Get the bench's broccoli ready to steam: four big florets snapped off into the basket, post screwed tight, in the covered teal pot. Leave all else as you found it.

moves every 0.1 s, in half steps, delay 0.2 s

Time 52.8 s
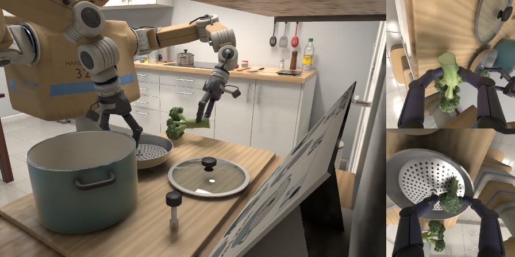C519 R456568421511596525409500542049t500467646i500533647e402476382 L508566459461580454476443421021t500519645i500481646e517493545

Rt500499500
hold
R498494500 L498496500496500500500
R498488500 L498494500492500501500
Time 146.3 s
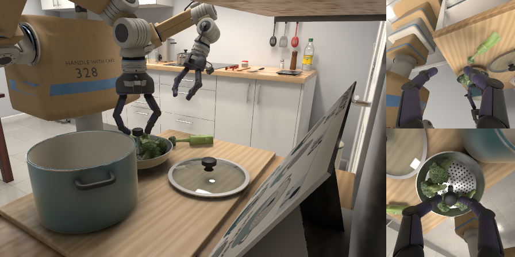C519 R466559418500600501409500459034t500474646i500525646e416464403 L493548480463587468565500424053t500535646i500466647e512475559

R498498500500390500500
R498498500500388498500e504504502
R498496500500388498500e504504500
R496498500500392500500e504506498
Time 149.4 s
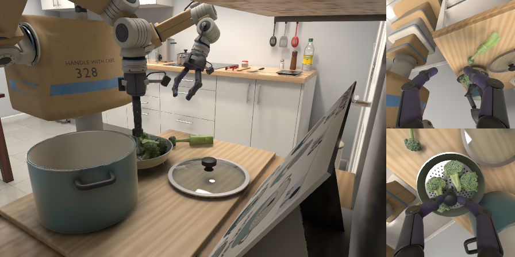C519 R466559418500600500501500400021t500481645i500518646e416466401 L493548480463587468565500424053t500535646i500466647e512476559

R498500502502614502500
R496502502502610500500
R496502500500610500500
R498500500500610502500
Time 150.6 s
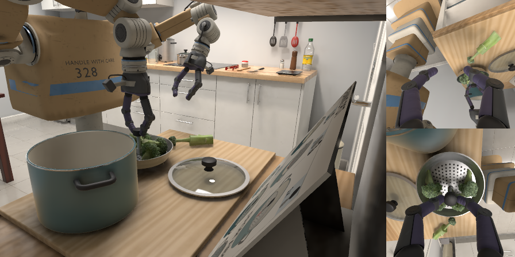C519 R466559418500600501441499581021t500481645i500518646e418473396 L493548480463587468565500424053t500535646i500466647e512476559

R498500498500610500500e502500504
R498500500500612502500
R498500500502610502500e504502502
R496500498500610500500
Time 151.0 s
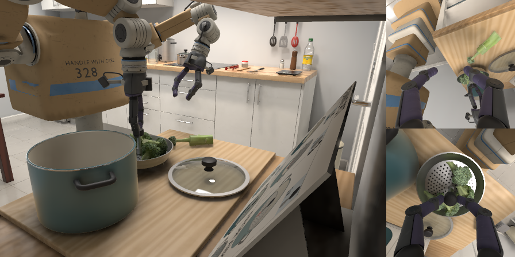C519 R466559418500600500520500598021t500481645i500518646e418473396 L493548480463587468565500424053t500535646i500466647e511476559

R496500498500610500500e500498502
R496500500500610500500
R496500500500610500500e502502502
R496500498500610500500
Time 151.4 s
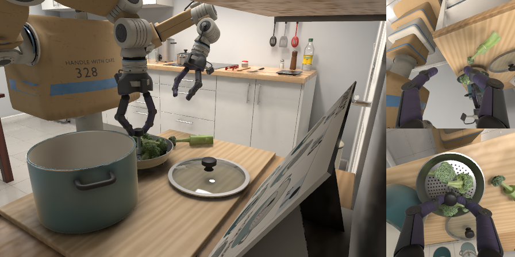C519 R466559418500600500586500551021t500481645i500518646e418473396 L493548480463587468565500424053t500535646i500466647e512476559

R496500500500610500500e504510496
R496500500500604500500t500513495i500480492
R496500500500568500500t500505499i500492498
Rt500499500i500501500
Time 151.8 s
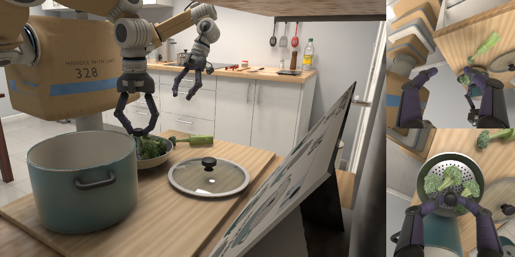C519 R466559418500600500595500470021t500481645i500518646e418474396 L493548480463587468565500424053t500535646i500466647e512476559

R496500500502504500500t500497500i500503500
Rt500496500i500503500
R496500500500500500500
R496498500t500499500
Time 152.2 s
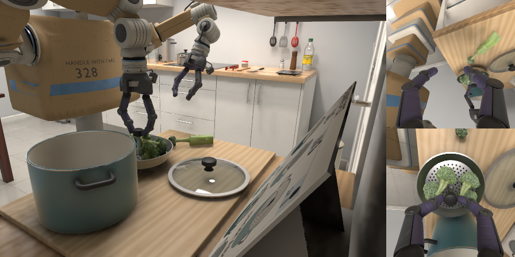C519 R466559418500600501587500451026t500478645i500521646e418475395 L493548480463587468565500424053t500535646i500466647e512476559

Ri500502500
R498496500500494500500
R498498500500458500500t500499500
R498498500500416500500i500501500e499486510
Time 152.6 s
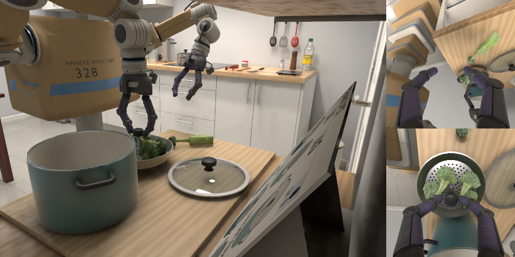C519 R466559418500600501588500453031t500476645i500524646e418475395 L493548480463587468565500424053t500535646i500466647e511476559

R496498500500396498500t500499501
R496496500500392498500t500499501
R498496500500390500500
R498498502500390500500e501482516
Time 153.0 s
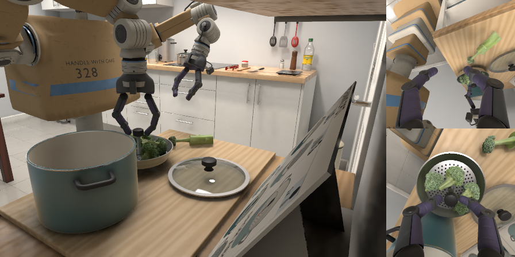C519 R466559418500600500594500533033t500475646i500524646e417472397 L493548480463587468565500424053t500535646i500466647e511476559

R498498500500390498500
R496498500500390498500
R496498500500390500500e499484516
R498498500500390500500
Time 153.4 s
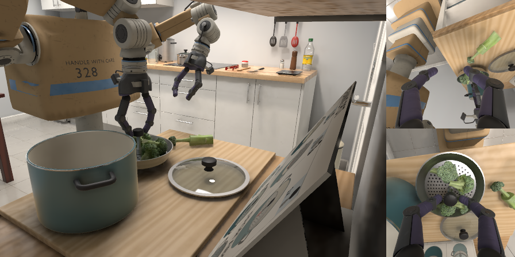C519 R466559418500600501548499587033t500475646i500524646e417468399 L493548480463587468565500424053t500535646i500466647e512476559

R498496500500392498500
R498498500500388498500
R498498500500390500500
R496498500500388500500e504502504
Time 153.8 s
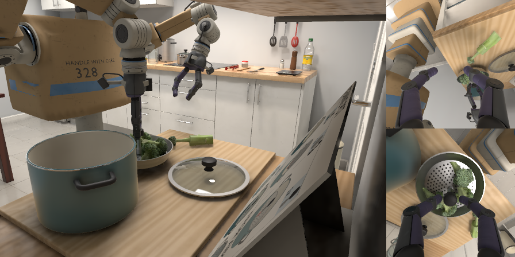C519 R466559418500600501458499591033t500475646i500524646e416465402 L493548480463587468565500424053t500535646i500466647e512476559

R496496500500388498500
R498498500500392498500e502502500
R498498500500392498500e504504500
R498498500500388500500e506508498
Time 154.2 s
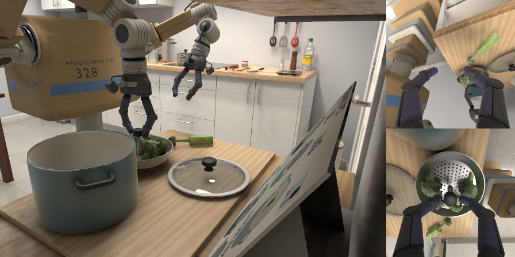C519 R466559418500600501408500540033t500475646i500524646e416464403 L493548480463587468565500424053t500535646i500466647e511476559

R496496500500388500500
R496498500500390498500e502502500
R496498500500388498500
R498498500500388498500e504504500
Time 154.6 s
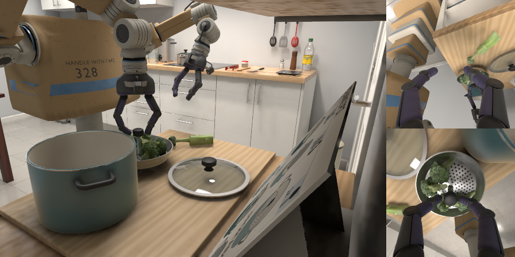C519 R466559418500600501409500459033t500475646i500524646e416464403 L493548480463587468565500424053t500535646i500466647e511476559

R498496500500390498500
R496498500500392500500e504506500
R496498500500390500500
R498498500500392498500e504504500
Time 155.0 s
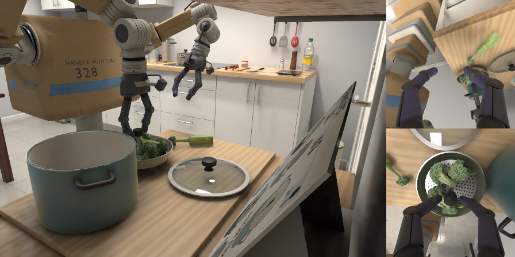C519 R466559418500600501471500404033t500475646i500524646e416464403 L493548480463587468565500424053t500535646i500466647e512476559

R498496502500390498500
R496498502500396500500
R498496500500432500500
R498492498500476500500
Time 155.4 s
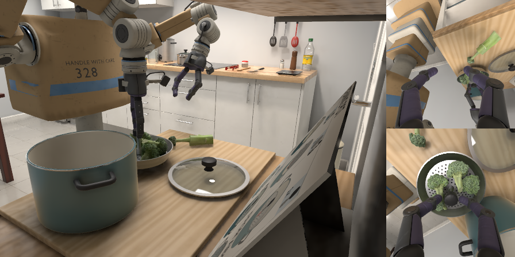C519 R466559418500600501550501413033t500475646i500524646e416463404 L493548480463587468565500424053t500535646i500466647e511476559

hold
hold
hold
hold
R498500500t500505500i500496500
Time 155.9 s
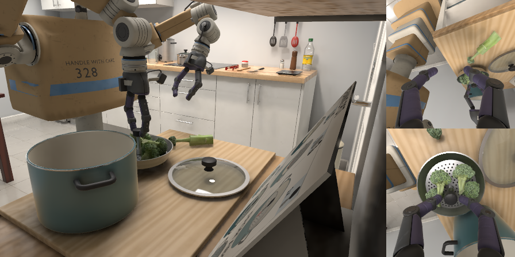C519 R466558418500600501559501419033t500475646i500524646e415462405 L493548480463587468565500424053t500535646i500466647e512476559

hold
Rt500506500i500496500
Rt500505500i500496500
Rt500500499i500495500
Rt500506497i500491497
R496498498t500513495i500482493
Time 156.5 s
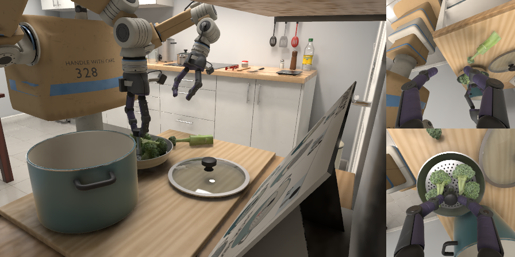C519 R466559418500600501559501419024t500479646i500520647e416462405 L493548480463587468565500424053t500535646i500466647e511476559

Rt500519493i500476489
hold
R498500500t500518493i500476489
R498502500500506500500
R498502500500546500500
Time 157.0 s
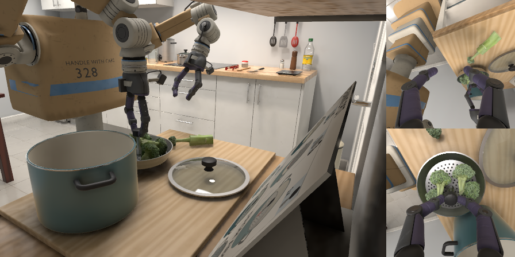C519 R466559418500600501559501419021t500481646i500519646e416462405 L493548480463587468565500424053t500535646i500466647e512476559

R498502500500588500500
R498502500500608500500
R498502500500612500500
R498502500500614500500
